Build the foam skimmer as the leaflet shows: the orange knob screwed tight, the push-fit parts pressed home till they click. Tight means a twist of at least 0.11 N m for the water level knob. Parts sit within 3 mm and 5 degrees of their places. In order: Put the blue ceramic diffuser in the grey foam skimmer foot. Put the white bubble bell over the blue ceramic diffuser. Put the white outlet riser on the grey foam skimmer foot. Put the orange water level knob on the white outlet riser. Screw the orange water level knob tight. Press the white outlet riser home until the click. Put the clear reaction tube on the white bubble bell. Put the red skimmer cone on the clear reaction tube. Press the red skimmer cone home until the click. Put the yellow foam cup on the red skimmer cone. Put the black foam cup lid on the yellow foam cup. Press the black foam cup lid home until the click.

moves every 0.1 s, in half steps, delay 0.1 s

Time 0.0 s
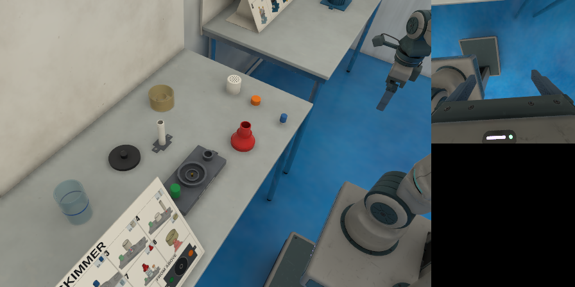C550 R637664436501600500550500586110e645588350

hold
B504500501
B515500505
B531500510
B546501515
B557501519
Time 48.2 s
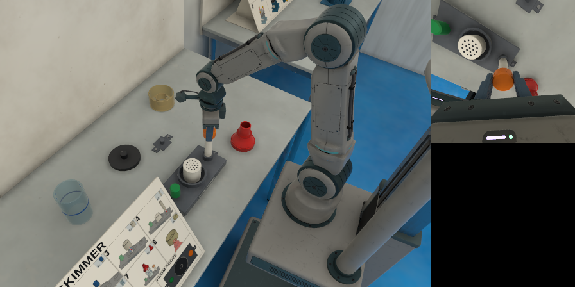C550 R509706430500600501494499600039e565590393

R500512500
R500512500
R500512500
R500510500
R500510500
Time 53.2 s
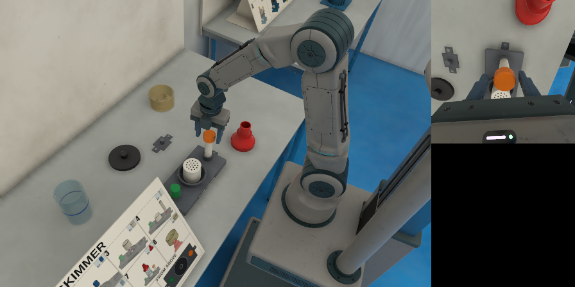C550 R509711430499600499596500474060e559591391

R500502500501380499500
R500500500501380499500
R500500500501380499500
R501500501501380501500
R500500500501380501500
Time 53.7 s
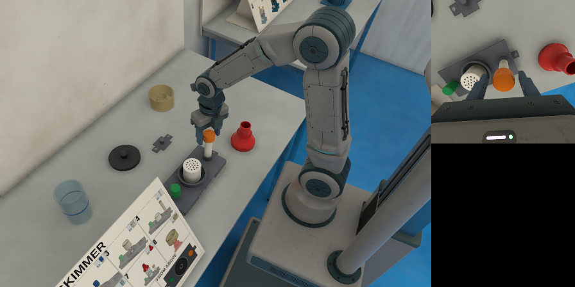C550 R509711430500600500571500570060e560591393

R500500500500378500500
R500500500501378499500
R500502500503380500500
R500502500503380500500
R500500500503380500500
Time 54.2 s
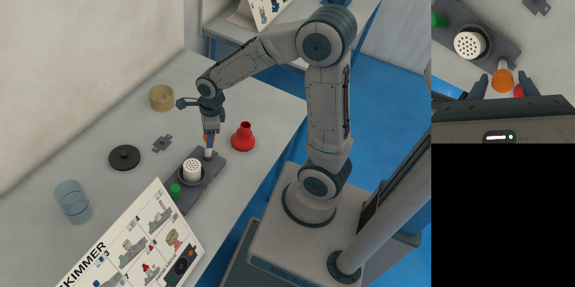C550 R509711430500600501475499597060e562591395

R500500500500380500500
R500500500500380500500
R500500500501378501500
R500500500503378500500
R500498500503380500500
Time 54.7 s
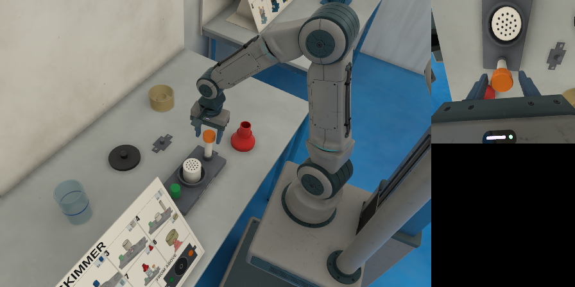C550 R509711430499600501403499526060e564591397

R499500501503380500500
R499500501500388500500
R500500500500426500500
R500500500500468500500
hold
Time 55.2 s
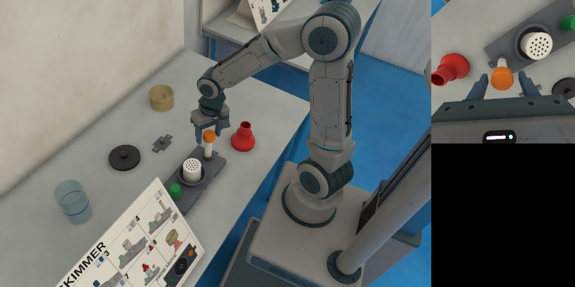C550 R509711430499600501417499445060e565591400

hold
hold
R500500500500502500460
R500500500500500500460
R500500500500500500460
R500500500500500500490
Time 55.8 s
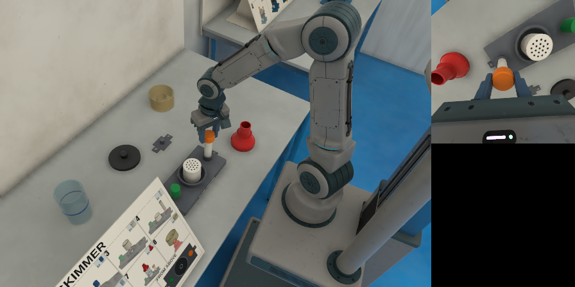C550 R509711430499600501417500444039e565591400

R500504500500500500490
R500510500500500500490
R500514500499526501500
R499514499499570501500
R499514499497606500500
